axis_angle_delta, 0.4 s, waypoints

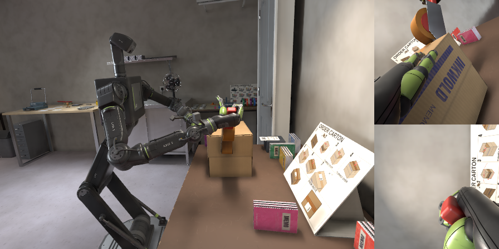R 599 -334 402, 48 57 67, 87 -43 -26, 62, tips 15 -36 107, 20 42 67, 4 40 66, -10 32 61, -21 31 60. L 446 -32 158, 30 -33 -89, -59 67 -45, 31, tips 56 -104 74, 26 -145 95, 4 -155 100, -18 -146 96, -40 -123 84. Base. Camera 453 -1225 528, -7 97 -23, 100 6 -7

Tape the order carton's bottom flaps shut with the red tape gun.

right position: 0.1 1.3 -0.1; rotation: 0.99 0.11 0.03 2.8; gripper: 6.3; thumb: 0.0 0.0 0.0; index: 0.2 0.1 -0.6; middle: 0.4 0.1 -0.3; ring: 0.0 0.2 -0.6; little: 0.2 0.1 -0.3
left position: -0.2 0.1 -1.6; rotation: 0.65 0.76 -0.07 3.3; gripper: 1.5; thumb: 0.0 0.1 0.1; index: 0.2 0.8 0.9; middle: 0.2 1.1 1.1; ring: 0.1 0.6 0.7; little: 0.0 0.2 0.2
base: 0.0 0.0 0.0
